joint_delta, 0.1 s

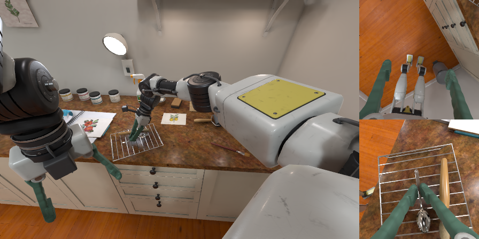R joints 108 21 -103 36 -58 33 41, 767 -244 35, 14 48 -87, 96 -29 0, 5. L joints 158 0 -112 106 -56 36 -161, 434 -9 263, 0 0 -100, 0 -100 0, 124. Torso joints 495. Camera 167 -57 596, 60 -52 -60, -66 -75 0

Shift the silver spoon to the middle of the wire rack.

R501504504507499495501534
